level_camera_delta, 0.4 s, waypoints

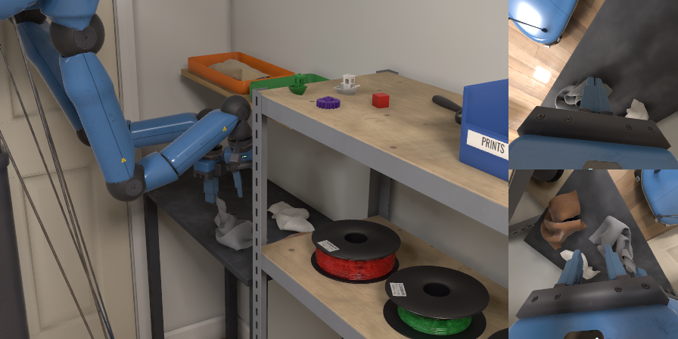R -12 729 1737, 15 99 8, -99 15 0, 40. L -122 811 1873, 0 100 0, 55 0 83, 2. Base. Camera 899, 0 36 93, 100 0 0

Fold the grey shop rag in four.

R500482500 L500483500500500500498 B500500500
